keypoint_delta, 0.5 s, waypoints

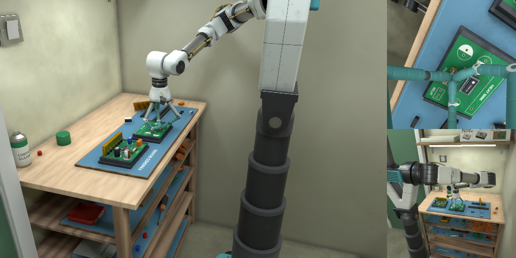R -118 553 1139, 0 100 0, -96 0 27, 2, tips 0 -7 165, 5 5 167, -6 5 167. Base. Camera 567, 1 42 91, 100 -3 0

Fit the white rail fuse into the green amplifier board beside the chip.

R502515500497499502505499499t500503500i496496498m504496497 B500500500
